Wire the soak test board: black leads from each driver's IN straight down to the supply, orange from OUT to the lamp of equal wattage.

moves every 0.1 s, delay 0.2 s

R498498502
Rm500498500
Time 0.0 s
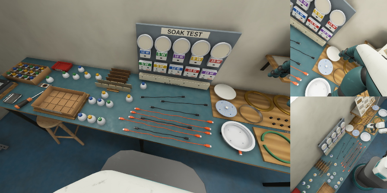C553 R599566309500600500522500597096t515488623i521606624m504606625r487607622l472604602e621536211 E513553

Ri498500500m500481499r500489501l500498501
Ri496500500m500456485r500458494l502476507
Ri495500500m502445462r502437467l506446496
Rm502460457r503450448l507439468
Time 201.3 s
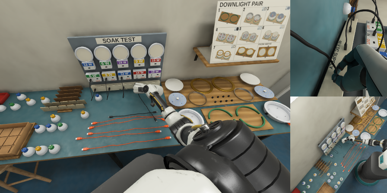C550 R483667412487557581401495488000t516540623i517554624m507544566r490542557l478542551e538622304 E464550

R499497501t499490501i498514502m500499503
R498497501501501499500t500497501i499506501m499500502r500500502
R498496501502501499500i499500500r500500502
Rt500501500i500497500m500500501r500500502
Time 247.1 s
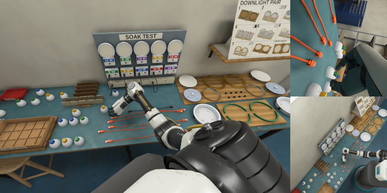C550 R443662355419556519477500403013t514527625i515567625m507544574r490540566l479539559e521624301 E464550

B489460501
B490461501
B490466501
B492472501
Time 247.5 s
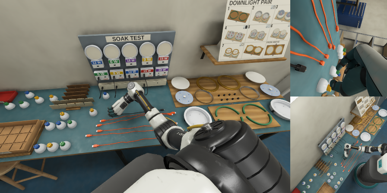C550 R442662354419555519477500403013t514527625i515567625m507544574r490540566l479539559e519624300 E464550

B494480500
B497489500
hold
hold
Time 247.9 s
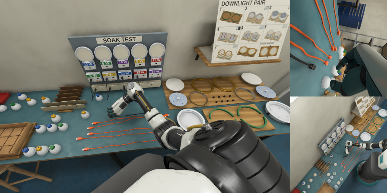C550 R441662354419555519477500403013t514527625i515567625m507544574r490540566l479539559e519624300 E464550

hold
hold
hold
hold
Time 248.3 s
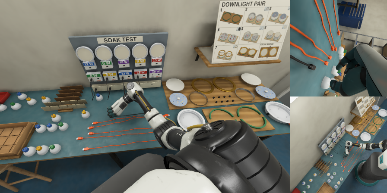C550 R442662354419556519477500403013t514527625i515567625m507544574r490540566l479539559e522624301 E464550

hold
hold
hold
R500498499
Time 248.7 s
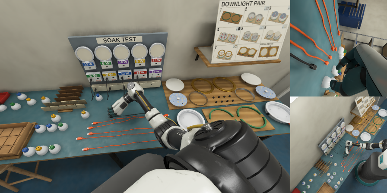C550 R442662354419555519477500403013t514527625i515567625m507544574r490540566l479539559e521624301 E464550

R501499499500501499500
hold
hold
R500498499
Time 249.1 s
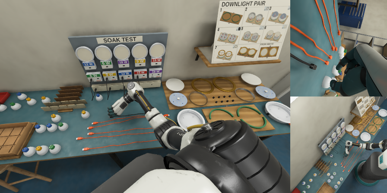C550 R442662355420556520476500403013t514527625i515567625m507544574r490540566l479539559e521624301 E464550

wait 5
R501499499
hold
hold
hold
R499509499
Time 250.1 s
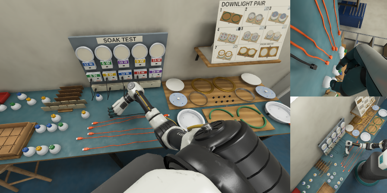C550 R442662355420556520476500403013t514527625i515567625m507544574r490540566l479539559e522624301 E464550

R498520499501499500500
R498527499
R498528499500499500500
R499523499
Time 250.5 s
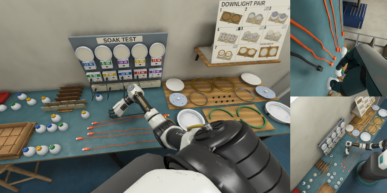C550 R442668355419556519477501403013t514527625i515567625m507544574r490540566l479539559e520624301 E464550

R500515499
R501507498
R500501498
R500500499t501500500
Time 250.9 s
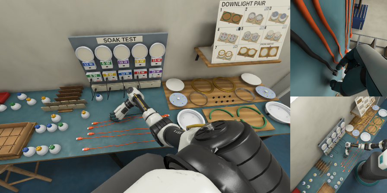C550 R442677355419556518478500403013t514527624i515567625m507544574r490540566l479539559e517622303 E464550

hold
Rt501506500i500496500
hold
Ri501495500
Rt501505500i501494500
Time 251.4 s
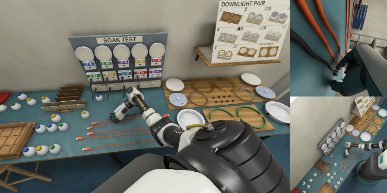C550 R442677355419556519478500403012t514528625i515567625m507544574r490540566l479539559e516622303 E464550

Rt501505500i501493500
Rt501505500i501492500
Rt500505500i501491499
Rt500505500i501490499
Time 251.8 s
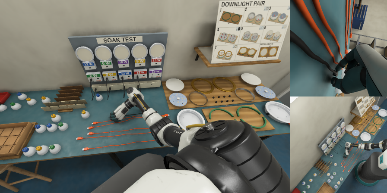C550 R442677355419556518478500402004t514534625i515564626m507544574r490540566l479539559e516622304 E464550

Rt501504498i502491497
Rt501508496i502486495m500500498r500501498l500500498
Rt502513495i503482494m500500497r500500497
Ri503483494m500500497l500500497
